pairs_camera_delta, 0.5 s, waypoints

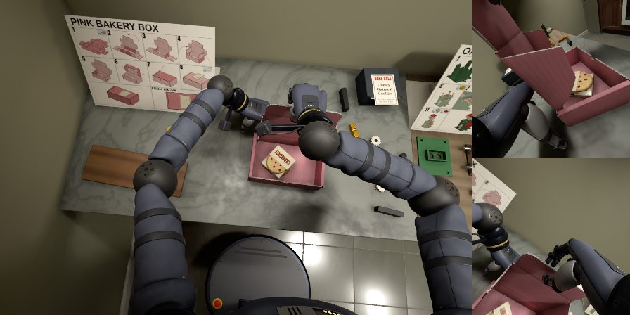R 146 -125 735, 0 5 100, 8 -100 5, 21, tips 15 28 125, 24 65 125, 6 65 126, -10 40 66, -21 40 59. L 81 -86 942, 11 43 90, -99 -3 14, 96, tips 15 12 122, 23 -105 125, 6 -106 125, -10 -40 66, -22 -39 59. Base. Camera 947, 1 -26 -97

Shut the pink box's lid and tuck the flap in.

R: position x=+0 y=+0 z=+0 grip=-21 thumb thumb_x=+0 thumb_y=+11 thumb_z=+0 index index_x=+0 index_y=-12 index_z=+0 middle middle_x=+0 middle_y=-12 middle_z=+0 ring ring_x=+0 ring_y=+0 ring_z=+0 little little_x=-1 little_y=+0 little_z=-1 | L: position x=+0 y=+0 z=+0 thumb thumb_x=+0 thumb_y=+0 thumb_z=+0 index index_x=+1 index_y=-2 index_z=-1 middle middle_x=+0 middle_y=+0 middle_z=+0 ring ring_x=+0 ring_y=+0 ring_z=+0 little little_x=+0 little_y=+0 little_z=+0 | base forward=+0 left=+0 turn_left=+0.0
